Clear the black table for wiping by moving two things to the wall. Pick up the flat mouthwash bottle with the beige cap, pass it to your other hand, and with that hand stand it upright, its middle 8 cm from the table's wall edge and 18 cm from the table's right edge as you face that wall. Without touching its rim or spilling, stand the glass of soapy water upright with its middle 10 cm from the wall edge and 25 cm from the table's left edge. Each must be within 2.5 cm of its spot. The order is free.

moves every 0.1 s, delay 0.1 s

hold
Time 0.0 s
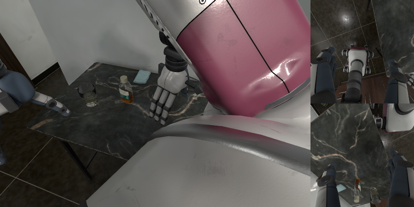C545 R514596345500600500434500425126t500425645i523574647m500574647r477574647e482480300 L431576305500600500566500575126t500576645i523426647m500426647r477426647e405494233

L500501500
Re499502497 L500504500e499504501
L500506500e499506501
L500504500
hold
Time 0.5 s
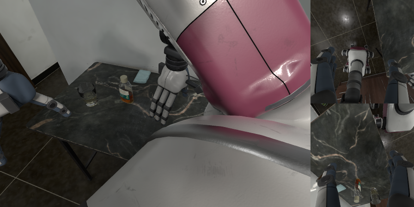C545 R514595345500600500434500425126t500425645i523574647m500574647r477574647e482479299 L431576305500600500566500575126t500576645i523426647m500426647r477426647e405494233

hold
hold
hold
R500500500500512500500t500501500i500499500m500499500r500499500e508495502 L501503500501502501500t500498500i500502500m500502500r500502500
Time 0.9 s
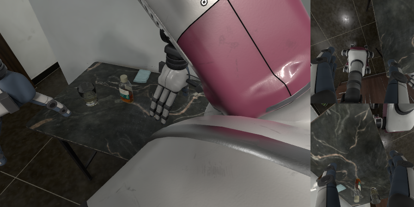C545 R514595345500600500434500425126t500425645i523574647m500574647r477574647e482479299 L431576305500600500566500575126t500576645i523426647m500426647r477426647e405494233

R500500500500526500500t500510500i500490500m500490500r500490500e515489504 L502505500503503503500t500490500i500510500m500510500r500510500
R500500500500541500500t500512500i500488500m500488500r500488500e514490504 L504509501506506506500t500488500i500512500m500512500r500512500
R500500500500551500500t500511499i500489499m500489499r500489499e509494503 L504513502508508508500t500489500i500511500m500511500r500511500
R500500500500555500500t500508499i500497499m500497499r500497499e502498501 L504517502509510509500t500496501i500499500m500499500r500499500
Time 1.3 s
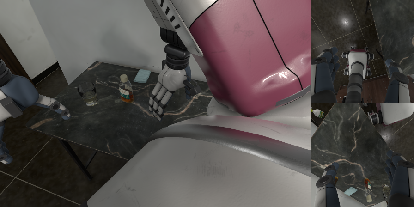C545 R514594345500600500409500460111t500434646i523563647m500563647r477563647e487476300 L432579305494600506571500571111t500566645i523437647m500437647r477437647e406492233

R500500500500555500500t500503500i500496500m500496500r500496500e500500500 L505519502511511509500t500489502i500505501m500505501r500505501
R500500500500550500500t500503502i500496501m500496501r500496501e501499500 L506519502512512509500t500501500i500503500m500503500r500503500
R499501501499541501500t500498500i500498500m500498500r500498500e501500503 L505519502512512510500t500500498i500503499m500503499r500503499
R496505509495529502500t500501500i500499500m500499500r500499500 L505520502513511509500t500501498i500498499m500498499r500498499
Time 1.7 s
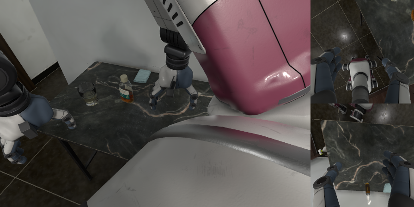C545 R514594345500600500405500532102t500439646i523558647m500558647r477558647e488476301 L434587306483596523581500559102t500561647i523441647m500441647r477441647e411489234

R493511517491518505500t500513501i500493501m500493501r500493501 L505520502513511508500t500487501i500506501m500506501r500506501
R491515522489513507500t500502499i500500499m500501500r500501500 L505520502513512507500t500499500i500501500m500501500r500501500
R491516524489513508500t500507500i500496500m500496500r500496500e512517543 L505520502513512507500t500493501i500505501m500505501r500505501
R490515524489513508500t500496498i500503499m500503499r500503499e515517542 L505520501514512506500t500505498i500498499m500498499r500498499
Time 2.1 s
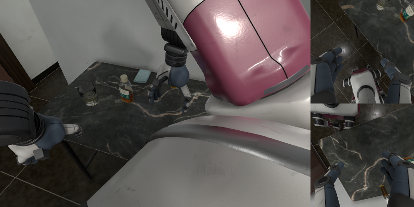C545 R511599351492599488418500557094t500444646i523555647m500556647r477556647e489483315 L436595307478587544590500544095t500557646i523443647m500443647r477443647e415488237

R490515524490513509500t500496499i500503500 L504520502515512505500t500504499
R489515524490513510500 L504520502515512505500
R490516523491514510500 L505520503515512505500
R491516523491514511500t500499500 L505519503515512504500
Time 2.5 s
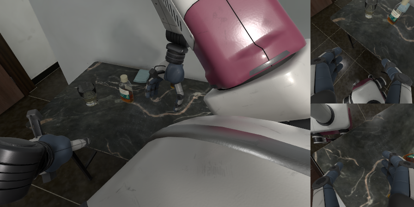C545 R507604360478595477428501570098t500441645i523557647m500557647r477557647e494489328 L438602308480577561595500530100t500560645i523442647m500442647r477442647e409498240

R491516523492513511500 L504519503516512503500
R490516523493513512500 L504520502516512502500
R490516522493513512500 L504520503516512501500
R490516522493514512500 L504520503516512501500
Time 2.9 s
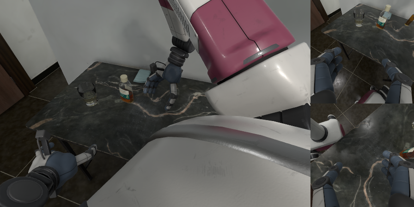C545 R502612371456585471445500584099t500440645i523558647m500557646r477557646e506501345 L440611310491558581599500511101t500560645i523441646m500441646r477441646e396521240

R491516523494514512500 L504521502516512501500
R491516523495513513500e532524522 L503521502516512500500
R491516522495513514500e532526520 L504520503516512499500
R490516522496514514500 L504519503515512499500
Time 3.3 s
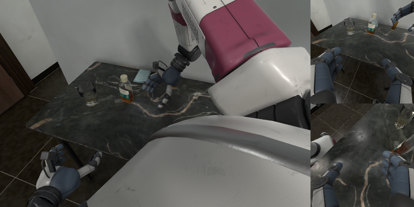C545 R497618380437573474462500593100t500440645i523558647m500558646r477558646e518512354 L442620311505539592600500495101t500560645i523441646m500441646r477441646e390540235

R490516521497514513500 L503519503514511498500
R490516521497514513500 L503515502511509498500
R490516521498514514500 L502511501508507499500
R490517522498514514500 L502506501505505499500
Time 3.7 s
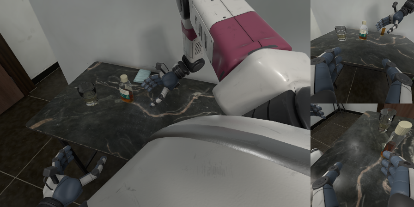C545 R493624388422560482478500598100t500440645i523558647m500558646r477558646e525521359 L443626313518523596598500482101t500560645i523441646m500441646r477441646e388551232

R490517522499513514500 L501504500503502499500
R489517521500513514500
R489516520501514514500
R489516520501514514500 L500499501
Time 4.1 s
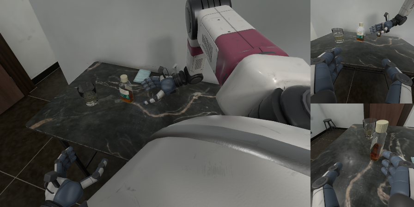C545 R488631399408540500500500600100t500440645i523558647m500558646r477558646e534540362 L444628312522518596597500478101t500560645i523441646m500441646r477441646e388555231

R490516519501513513500
R492513515501510510500
R494510511501508507500
R495506506501505505500
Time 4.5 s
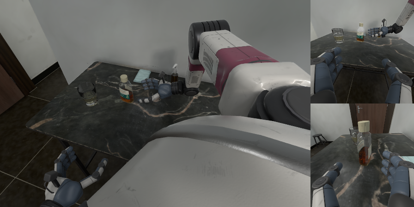C545 R485636406404526514515500599100t500440645i523558647m500558646r477558646e536551361 L444627313522518596597500478101t500560645i523441646m500441646r477441646e388555231

R497503503501503503500
hold
hold
R500501499
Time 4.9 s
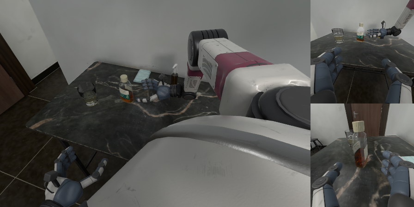C545 R483637408404520519520500598100t500440645i523558647m500558646r477558646e536555360 L444627313522518596597500478101t500560645i523441646m500441646r477441646e388555231

hold
hold
R494504500
R487508501
R476512503
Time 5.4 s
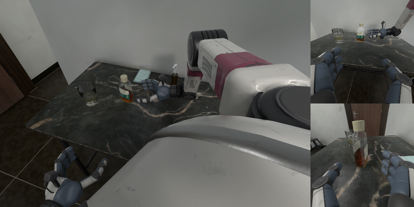C545 R483638408404521519520500598100t500440645i523558647m500558646r477558646e535555360 L444627313522518596597500478101t500560645i523441646m500441646r477441646e388555231

R467514506
R459513507
R457509508
R463505507
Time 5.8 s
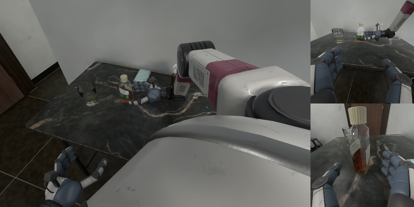C545 R470643410404521519519500598100t500440645i523558647m500558646r477558646e528563358 L444627313522518596597500478101t500560645i523441646m500441646r477441646e388555231

R472502506
R483501503
R491500501
R496500497
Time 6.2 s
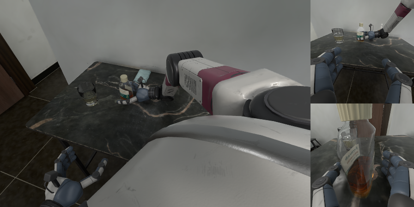C545 R457645412404521519519500598100t500440645i523558647m500558646r477558646e521568355 L444627313522518596597500478101t500560645i523441646m500441646r477441646e388555231

R498500493
R498500489
R498500486
R498500482
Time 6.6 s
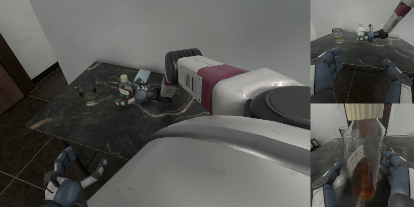C545 R456645409404521519520500598100t500440645i523558647m500558646r477558646e520565356 L444627313522518596597500478101t500560645i523441646m500441646r477441646e388555231

R497500478e502486504
R496500472e502485504
R495500467e501485504
R494500463
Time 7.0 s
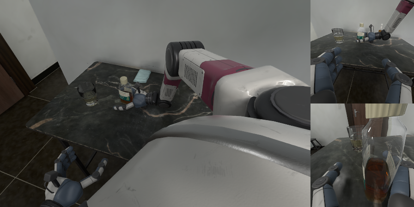C545 R455645400404521520520500598100t500440645i523558647m500558646r477558646e521561357 L444627313522518596597500478101t500560645i523441646m500441646r477441646e388555231

R494500462
R494500461
R494500461
R494500460
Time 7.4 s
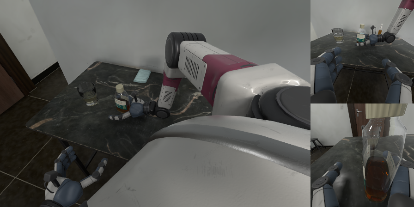C545 R453645385404521520520500598100t500440645i523558647m500558646r477558646e520555358 L444627313522518596597500478101t500560645i523441646m500441646r477441646e388555231

R494500460500499500500
R494500461
R494500462
R494500465
